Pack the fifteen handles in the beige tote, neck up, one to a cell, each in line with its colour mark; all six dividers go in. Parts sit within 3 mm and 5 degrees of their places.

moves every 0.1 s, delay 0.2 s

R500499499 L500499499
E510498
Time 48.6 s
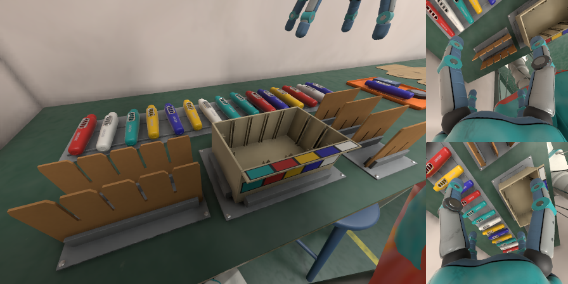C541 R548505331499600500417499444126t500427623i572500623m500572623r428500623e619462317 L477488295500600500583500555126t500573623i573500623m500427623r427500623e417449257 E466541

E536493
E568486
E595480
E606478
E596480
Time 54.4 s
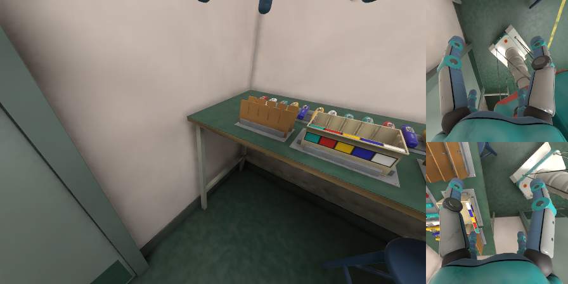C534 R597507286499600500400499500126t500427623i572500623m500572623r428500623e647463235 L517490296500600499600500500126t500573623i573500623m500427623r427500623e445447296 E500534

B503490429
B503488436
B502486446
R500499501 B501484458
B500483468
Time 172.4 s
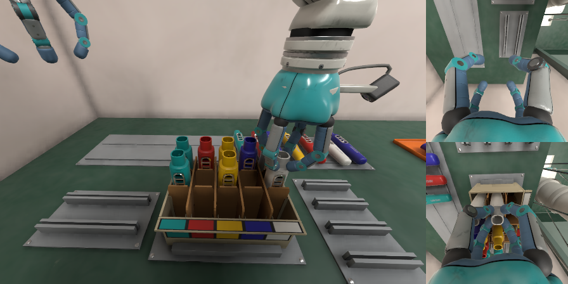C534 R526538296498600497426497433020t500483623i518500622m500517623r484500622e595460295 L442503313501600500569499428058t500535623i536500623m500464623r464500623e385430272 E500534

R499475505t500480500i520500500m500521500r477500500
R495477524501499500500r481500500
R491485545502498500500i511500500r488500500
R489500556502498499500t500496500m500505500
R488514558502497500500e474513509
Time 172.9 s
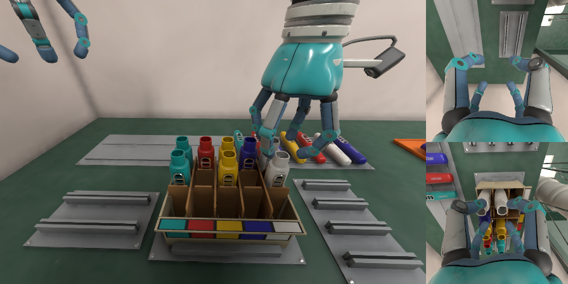C534 R524530303498600499427498432058t500464623i536500623m500536623r464500623e593456296 L442503313501600500569500428058t500535623i536500623m500464623r464500623e385430272 E500534

R489527554501497500500r499500501e471523509 Le500499501
R490536550500497500500e469530507
R491543544499497500500
R492542538500498501500
R494535528500498501500
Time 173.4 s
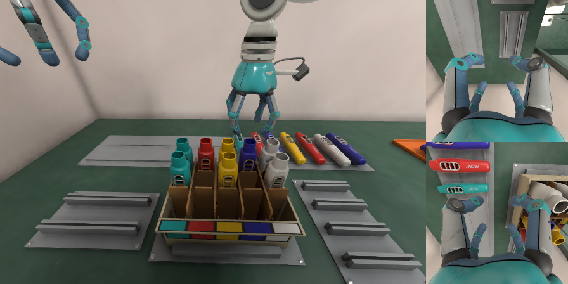C534 R518543333499600499430499428063t500462623i538500623m500539623r461500623e576470299 L442504313501600500569499428058t500535623i536500623m500464623r464500623e385431272 E500534

R496524519
R498511509
R499503502
R500499500500500500500
hold
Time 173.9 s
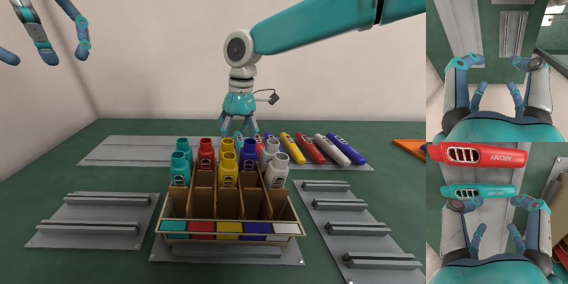C534 R516557345498600498432497427063t500462623i538500623m500539623r461500623e567481299 L442504313501600500569499428058t500535623i536500623m500464623r464500623e385431272 E500534

hold
R506505499t500503500i497500500m500497500r504500499
R513511499t500505500i496500500m500495500r505500499
R516519499i496500501r505500500
R514523500t500505500i496500500m500496500r504500500
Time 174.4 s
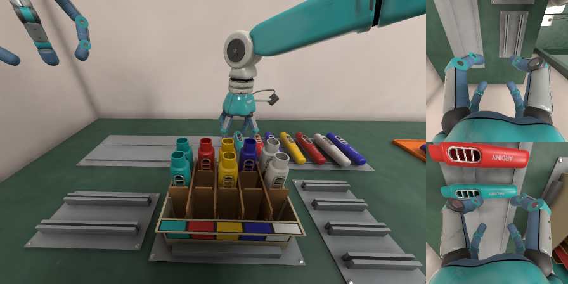C534 R517559345498600498432497427061t500463623i537500623m500538623r462500623e568482298 L442504313501600500569499428058t500535623i536500623m500464623r464500623e385431272 E500534

R508522499t500505500i496500500m500496500r504500500
R502517499t500505500i495500500m500496500r505500500
R500509499t500505500m500496500
Rt500505500i496500500m500496500r504500500
Rt500499500i495500500m500496500r499500500
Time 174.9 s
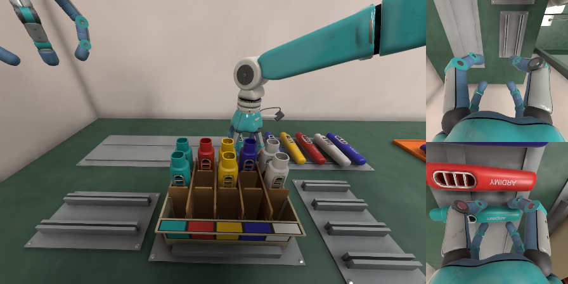C534 R522570345498600498432497427047t500471623i531500623m500531623r469500623e568489297 L442504313501600500569499428058t500535623i536500623m500464623r464500623e385431272 E500534

Rm500496500r499500500
Ri496500500m500496500
Ri495500500m500496500
Rt500504499i495500499m500495499r506500499
Rt500511496i486500494m500486494r515500495
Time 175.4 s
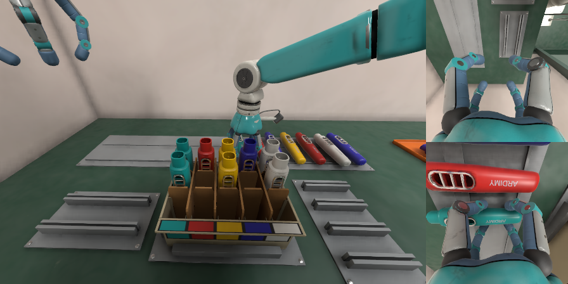C534 R522571345498600498432497427043t500470623i526500623m500527623r469500623e568489297 L442504313501600500569499428058t500535623i536500623m500464623r464500623e385431272 E500534

R500496499t500517494i478500489m500478490r524500491 L501498499500499500500t500496500i496500500m500503500r504500500
R500485498501499501500t500516494i477500488m500477489r523500490 L505493502496496498500t500495500i495500500m500509500
R499473496504497501500r521500491e517478505 L512488505493492497500t500495500m500504500r504500500
R499467491509491503500e530470504 L523489509489488495500t500495500i495500500m500504500r504500500
R498466485513486506500e538469501 L532492513487485494500t500496500i496500500m500504500r504500500
R497464481515483508500 L538495516485482493500i496500500r504500500
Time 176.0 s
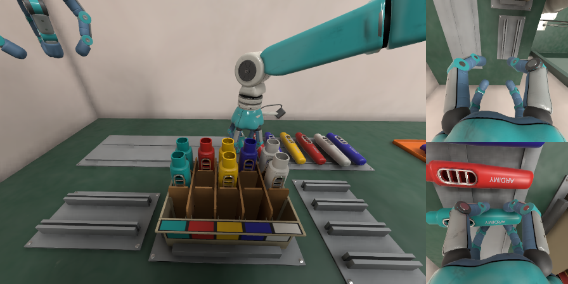C534 R522565345497600501433499425036t500475622i523500622m500524622r473500622e572484298 L445502314503600494574494433048t500531623i532500623m500470623r468500623e387431274 E500534

R495462478518480509500 L547497520482480492500i498500500m500501500r502500500
R494460475521477510500 L553500523480478491500t500493498i491500498m500508498r509500498
R495460473522476511500 L556501524480476491500t500499500i499500500m500501500r501500500
R494460473522476511500 L555501524481476491500m500500501r500500501e546527522
R493461473521477511500 L553501523482477491500t500503501r498500501
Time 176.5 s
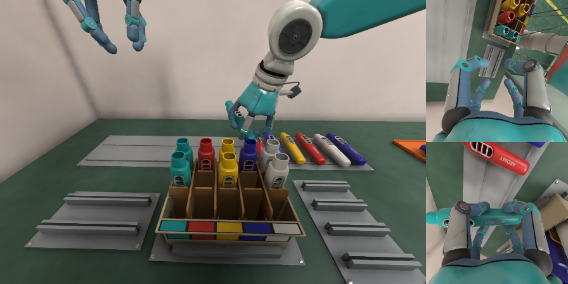C534 R519543333474591531464521409036t500475622i523500622m500524622r473500622e599466294 L471500325526590465590464474035t500524622i525500622m500475622r475500622e411442292 E500534

R494464476519479510500 L548501521484479492500
R497472482514484507500 L538501516487484494500
R498481488509489504500 L524500511492489496500
R498491494505495502500i479501490m501478490r521501491 L510499505497494498500
Ri479501490m501478490r521501491
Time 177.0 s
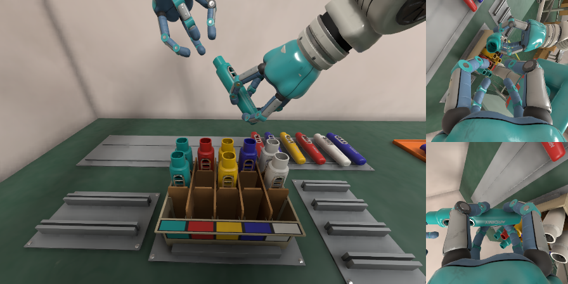C534 R516524322446571544491548412036t500475622i523500622m500524622r473500622e613463286 L497501336552573454585452519039t500526623i527500623m500474623r473500623e432455299 E500534

Ri479501490m501479490r521501491 L500498499
Ri479501490m501479490r521501491
Ri479501490m501479490r521501491
Rt500514494i479501490m502479490r521501491 L500499499t500497500i498500500m500503500r502500500
Ri479502490m502479490r521502491 L503502497501500500500t500495500i496500500m500506500r505500500
Ri479502490m502479490r521502491 L508505493502500501500t500495500
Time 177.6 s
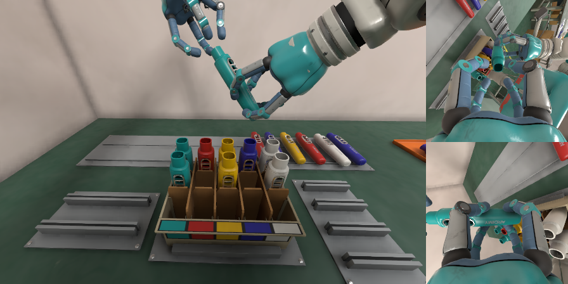C534 R516523321444569545493550414036t500475622i523500622m500524622r473500622e614463286 L498500336554571455584451523039t500526623i527500623m500474623r473500623e432455299 E500534

Ri479502490m502479490r521502491 L509508491502499501500t500495500i496500500m500506500r505500500
Ri479502490m502479490r521502491 L509509492t500495500i496500500m500506500r505500500
Ri479502490m502479490r521502491 L505506495t500495500i496500500m500506500r505500500
Ri479502490m502479490r521502491 Lt500495500i496500500m500506499r505500500
Ri479502490m502479490r521502491 Lt500495500i496500500m500506499r505500500
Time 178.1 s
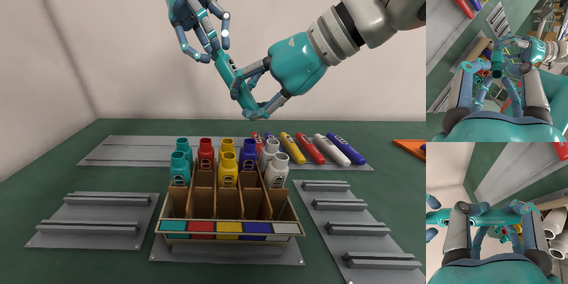C534 R516523321444570545493550414036t500475622i523500622m500524622r473500622e614463286 L502505334554573457584451523024t500518623i521500623m500481624r480500623e431456299 E500534

Ri479502490m502479490r521502491 Lt500500499i496500500m500501500r505500500
Ri479502490m502479490r521502491 L500499499t500501499i496500500r505500500
Ri479502490m502479490r521502491 Li498500500m500501499r501500500
Ri479502490m503479490r521502491 Lt500492497i493500496m500510495r508500495
Ri479502491m503479490r521502491 Lt500485494i484500491m500519490r517500490
Ri479502491m503479490r521503491 Lt500481490i477500485m500526484r524500484
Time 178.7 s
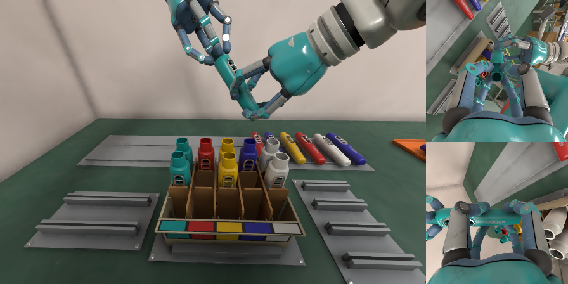C534 R516523321444570545493550414036t500475622i523500622m500524622r473500622e614463286 L503505333554573457584451523019t500517623i517500623m500484623r485500624e431456299 E500534

Ri479503491m503479490r521503491 L500499498i477500487
Ri479503490m503479490r521503491 Li478500487r523500486
Ri479503490m503479490r521503491
Ri479503490m503479490r521503491
Ri479503490m503479490r521503491
Rt500509497i487502495m502486495r513502496
Rt500501499i498500499m500498499r502500499 L499498499
R500497500t500499500i501500500m500501500r499500500
Rt500498500i502500500m500502500r498500500
R501497499t500497500i503500500m500503500r497500500
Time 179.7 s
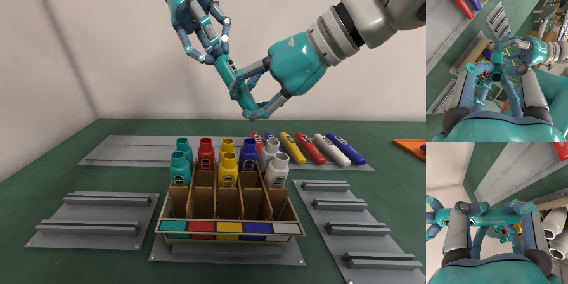C534 R516523321444570545493550414038t500474622i524500623m500525622r472500622e613463286 L502505333554573457584451523016t500515623i516500622m500486623r486500622e430456299 E500534

R502496497t500494500i508500500m500507500r494500500
R506493494499501500500t500488500i514500500m500513500r489500500 L498498499501501501500
R514490492497504498500t500491500i511500500m500510500r490500500 L492495497504504502500
R517494495494508496500r495500500 L483491493507509503500
R513510506489515494500t500499500r499500500 L471486487512515505500
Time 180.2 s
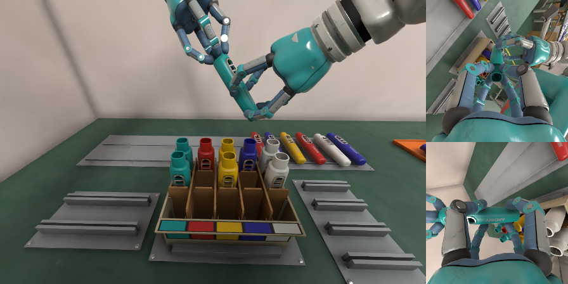C534 R518521320445570545492549413057t500464622i534500623m500535623r463500623e616460284 L502505333552574458585452521016t500515623i516500622m500486623r486500623e429454298 E500534

R508525517485520493500t500500501m500501501 L467484479516519507500e473464489
R505531521484521493500 L472485469518522509500t500482490i479499488r522499487
R506530521484521492500 L482487458519523510500
R506530520483521492500 L494488449519524509500
R505529520483520493500 L501490443519524509500
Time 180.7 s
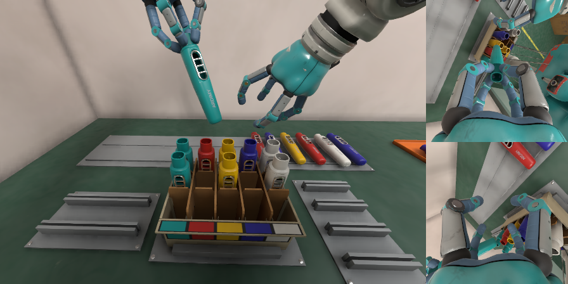C534 R524530326465584541472532409064t500461623i539500623m500539623r460500623e609461289 L488500324533588464591460485016t500515623i516500622m500486623r486500623e419440294 E500534

R506530521482520493500 L504492440519524510500e505460477
R507530521481519493500 L504499443517522509500e512464479
R506529520482517494500 L503517451514519508500
R504525518484515495500 L502530465510514505500
R504519514488512496500 L501532483505507502500
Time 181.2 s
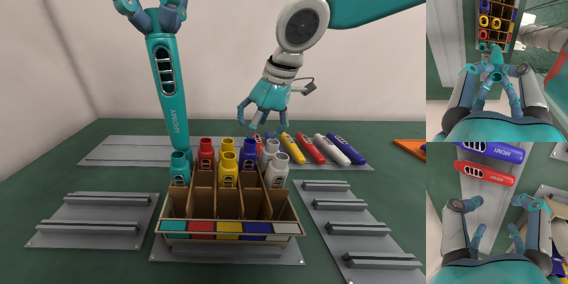C534 R528548337490598517442508419064t500461623i539500623m500539624r460500623e592469296 L486496296506599491577489438016t500515623i516500622m500486623r486500623e417419282 E500534

R503511510493508497500 L500524495
R502504504 L500511498i479499488r522499486
L500502498i479499489r522499487
Li479499489r522499487
Lt500482489i479499488r522499487
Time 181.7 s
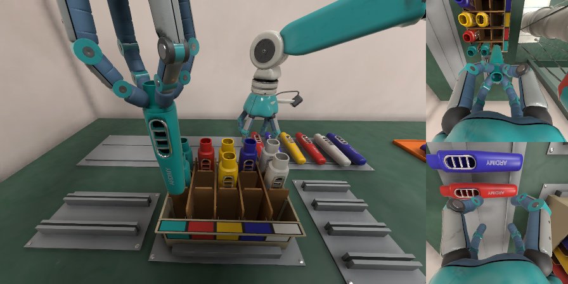C534 R529558344498600498428497431064t500461623i539500623m500539624r460500623e580478298 L487510287501600500569499428016t500515623i516500622m500486623r486500623e424419283 E500534

R502501500t500505500i495500501m500494500r505500501 L500502499i479499488r522499487
R509506499 L499510498500499501500i479498488r522498487
R514512499t500505499i495500500r505500500 L499521498i479498488r522498487
R515520499t500506500i494500500m500494500r505500500 L500533499i479498488r522498487e514513510
R512524499t500505500i494500500m500494500r506500500 L500541499i479498488r522498487e517518512
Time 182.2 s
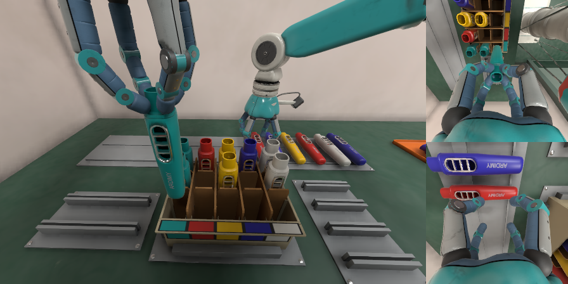C534 R532560344498600499428498431056t500465623i535500624m500535624r464500623e582480298 L486513286500600499570500428016t500515623i516500622m500486623r486500623e426422285 E500534

R506521499t500504500i495500500m500494500 L500543499i479498488r521498487e518522513
R502514499t500505500i494500500m500494500r505500500 L500539500i479498488r521498487e516522512
R500506499500499500500t500505500i494500500m500494500r506500500 L500530500i479498488r521498487e513518509
Rt500499500i494500500m500494500r501500500 L500520499i479498488r521498487
Rt500501499i499500499m500498499r502500499 L500508499i479498488r521498487
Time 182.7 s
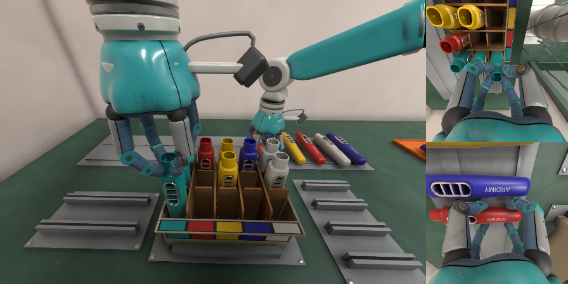C534 R536570344498600499428498431042t500472623i528500623m500527624r470500624e582486297 L486535286500600499570500428016t500515623i516500622m500486623r486500623e435432291 E500534

Rt500507497i491500496m500490496r510500496 L500501499i479498488r521498487
Rt500515494i483500492m500482491r520500492 Li479498488r521498487
Rt500519492i476500488m500475487r526500488 Li479498488r521498487
Ri477500489m500476488r524500489 Li479498488r521498487
Rt500517493m500477489 Li480498488r521498488
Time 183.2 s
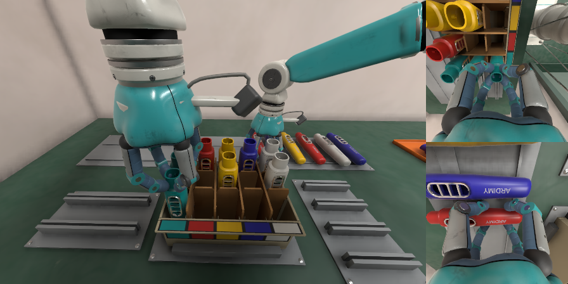C534 R536571344498600499428498430036t500474622i524500622m500524622r473500622e582486297 L486538286500600499570500428015t500515623i516500622m500486623r486500623e436433292 E500534

R500495499 Lt500488494i487499494m500516492r513499493
R500489499 Lt500498499i498500499m500503499r502500499
R499481498502498501500 L499501499t500501500i501500500m500499500r499500500
R495473494505495502500e516478500 Lt500502500i502500500m500498500r498500500
R492468491509491504500e521472499 L500500499t500503500i503500500m500497500r497500500
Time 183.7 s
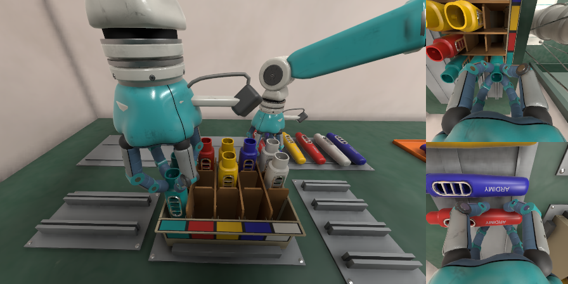C534 R536568343498600499429498430035t500475622i524500622m500523622r474500622e583485297 L486538286500600499570500428017t500516623i517500623m500485623r485500623e436433292 E500534

R490469487512487505500 L500498499t500506500i506500500m500493500r492500500
R488471484514484506500 L500490500t500510500i510500500m500488500r488500500
R487472484515484507500 L499474505498498499500t500508500i507500500m500491500
R487472484514484507500 L497462517494493497500r494500500
R486473483514484507500 L493461539488484494500t500501500m500498500
